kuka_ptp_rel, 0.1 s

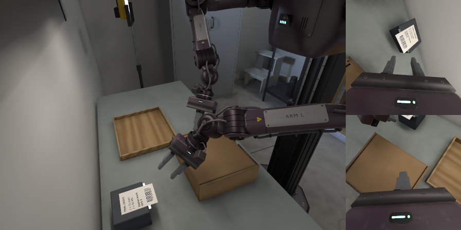R joints 87 25 -125 100 -23 -26 -66, 507 -2 150, 43 36 -83, 64 -77 0, 0. L joints 40 31 -60 74 -16 -40 -44, 681 148 135, 70 -7 -71, 60 -48 64, 42. Torso joints 900. Base. Camera 775 568 647, -24 -79 -56, -94 33 -6

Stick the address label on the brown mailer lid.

R: PTP_REL {A1 -0.16, A2 0.32, A3 0.35, A4 -0.03, A5 -0.13, A6 0.24, A7 -0.55}
R: GRIP(0.3)
L: PTP_REL {A1 -0.77, A2 -0.26, A3 0.79, A4 -0.36, A5 2.11, A6 0.28, A7 1.60}
